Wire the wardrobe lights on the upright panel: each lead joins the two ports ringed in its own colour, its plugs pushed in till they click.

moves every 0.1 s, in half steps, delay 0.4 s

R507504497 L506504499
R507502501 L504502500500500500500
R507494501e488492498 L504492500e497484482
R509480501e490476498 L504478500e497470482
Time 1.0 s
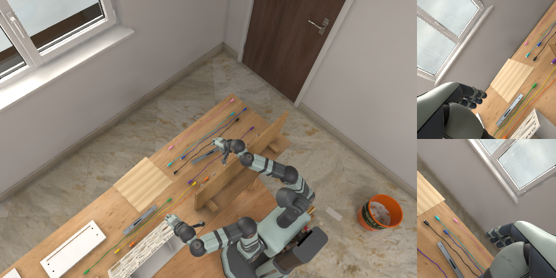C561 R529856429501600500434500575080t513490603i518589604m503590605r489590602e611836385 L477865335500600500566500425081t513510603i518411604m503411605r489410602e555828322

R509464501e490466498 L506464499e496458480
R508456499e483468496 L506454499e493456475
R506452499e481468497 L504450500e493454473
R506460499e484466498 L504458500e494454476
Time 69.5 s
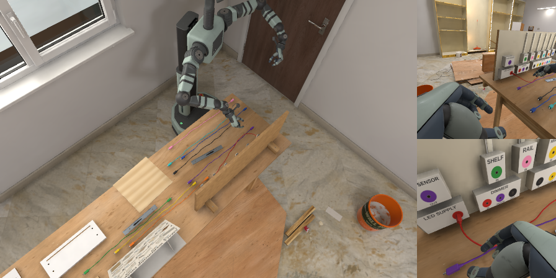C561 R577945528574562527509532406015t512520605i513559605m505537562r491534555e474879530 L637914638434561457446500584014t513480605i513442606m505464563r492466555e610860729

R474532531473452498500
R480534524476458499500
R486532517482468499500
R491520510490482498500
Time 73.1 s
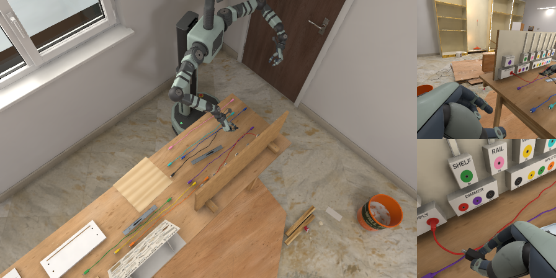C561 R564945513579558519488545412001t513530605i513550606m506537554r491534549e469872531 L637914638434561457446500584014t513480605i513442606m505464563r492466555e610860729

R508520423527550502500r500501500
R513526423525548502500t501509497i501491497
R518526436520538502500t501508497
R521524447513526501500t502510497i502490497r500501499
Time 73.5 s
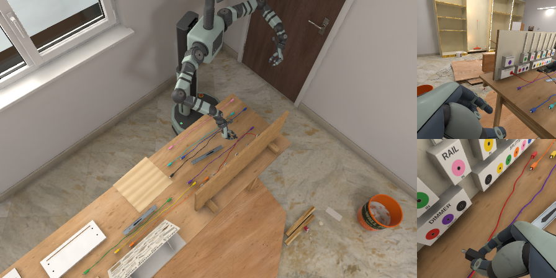C561 R563948497582557501459560431002t513530605i513550606m506538553r491535548e475877529 L637914638434561457446500584014t513480605i513442606m505464563r492466555e610860729

R519518463507514501500t501508497i501491497
R513512479
R505504491
R501500497
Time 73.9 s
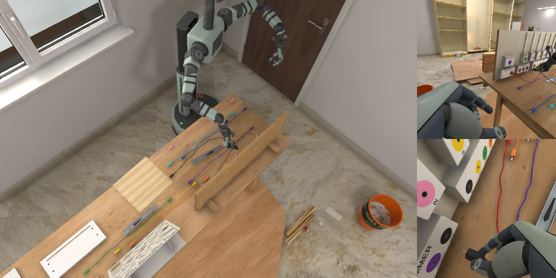C561 R566954482580559486442569458001t513530605i513550606m506538553r491536548e490883528 L637914638434561457446500584014t513480605i513442606m505464563r492466555e610860729

hold
hold
R503498497500496500500
R506498493503492501500
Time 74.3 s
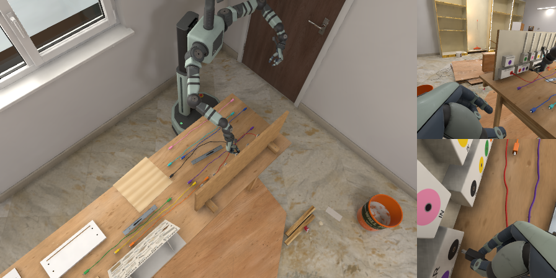C561 R568956477579560484440570462002t514530604i513550605m506538553r491536547e495884529 L637914638434561457446500584014t513480605i513442606m505464563r492466555e610860729

R508498492
R505498496
R503496497
R503496497
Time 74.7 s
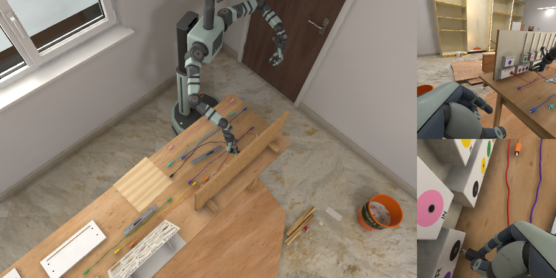C561 R569956476579560487440570461002t514530604i513550605m506538553r491536547e496884529 L637914638434561457446500584014t513480605i513442606m505464563r492466555e610860729

hold
hold
R498498501500500500500
hold
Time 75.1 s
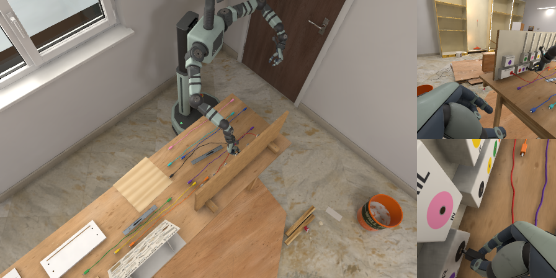C561 R570956475579560488441570460002t514530604i513550605m506538553r491536547e499884529 L637914638434561457446500584014t513480605i513442606m505464563r492466555e610860729

Rt501510497
R500500500500498500500i502490497
R502500499499496498500t502511497
R503498497499496498500
